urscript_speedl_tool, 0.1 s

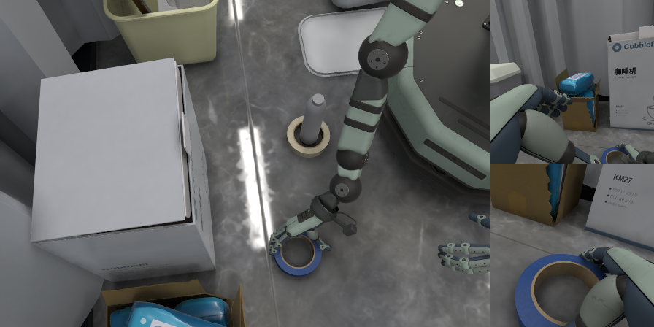R 111 1071 213, 0 80 -59, -100 -2 -2, 81, tips 13 -31 89, 18 103 96, 3 101 99, -11 101 95. L 346 740 177, -62 66 43, 72 26 64, 81, tips 13 10 103, 18 -89 104, 3 -89 105, -11 -90 102. Camera 1086, -1 92 38, 100 1 0

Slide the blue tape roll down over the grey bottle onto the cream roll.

speedl(in_tool([0.000, 0.000, 0.000, 0.00, 0.00, 0.00]), a=5) # right
rq_move(0) # right
set_thumb([-0.003, 0.059, 0.045]) # right
set_index([-0.005, -0.054, 0.022]) # right
set_middle([0.000, -0.008, -0.010]) # right
set_ring([0.000, -0.016, 0.010]) # right
speedl(in_tool([0.000, 0.000, 0.000, 0.00, 0.00, 0.00]), a=5) # left
rq_move(0) # left
set_thumb([0.000, 0.000, 0.000]) # left
set_index([0.000, 0.000, 0.000]) # left
set_middle([0.000, 0.000, 0.000]) # left
set_ring([0.000, 0.000, 0.000]) # left
